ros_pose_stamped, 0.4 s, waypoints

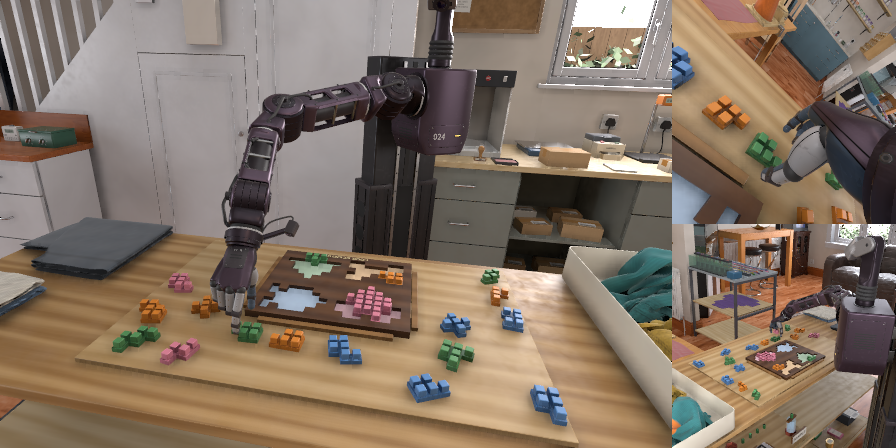R 411 -630 51, 0 0 -100, 85 -53 0, 39, tips 13 4 104, 12 75 105, 6 37 62, -8 34 55, -18 33 50. Base. Camera 992 -727 444, -85 39 -36, 41 91 3
pose: {position: {x: 0.4115, y: -0.6295, z: 0.0508}, orientation: {x: -0.875, y: -0.484, z: -0.001, w: 0.001}}
gripper: {position: 0.0395}
thumb: {thumb_x: 0.0131, thumb_y: 0.0037, thumb_z: 0.1044}
index: {index_x: 0.0125, index_y: 0.0746, index_z: 0.1054}
middle: {middle_x: 0.0055, middle_y: 0.0370, middle_z: 0.0620}
ring: {ring_x: -0.0083, ring_y: 0.0342, ring_z: 0.0553}
little: {little_x: -0.0181, little_y: 0.0326, little_z: 0.0497}
base: {forward: 0.0000, left: 0.0000, turn_left: 0.000}

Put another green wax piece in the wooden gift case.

pose: {position: {x: 0.4128, y: -0.6298, z: 0.0433}, orientation: {x: -0.872, y: -0.490, z: -0.001, w: 0.001}}
gripper: {position: 0.0226}
thumb: {thumb_x: 0.0121, thumb_y: 0.0157, thumb_z: 0.1044}
index: {index_x: 0.0125, index_y: 0.0626, index_z: 0.1054}
middle: {middle_x: 0.0055, middle_y: 0.0370, middle_z: 0.0615}
ring: {ring_x: -0.0084, ring_y: 0.0342, ring_z: 0.0548}
little: {little_x: -0.0179, little_y: 0.0325, little_z: 0.0496}
